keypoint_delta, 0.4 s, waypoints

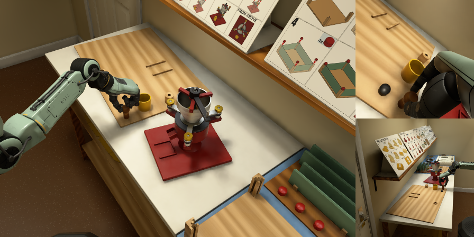R -169 818 862, 0 100 0, 85 0 53, 10, tips 20 34 148, 21 74 150, 8 52 86, -13 48 76. Base. Camera 885, 2 71 70, 100 -3 0

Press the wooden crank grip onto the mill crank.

R513441490508501504491501494t504535486i506466485m500500493r500501495 B500500500
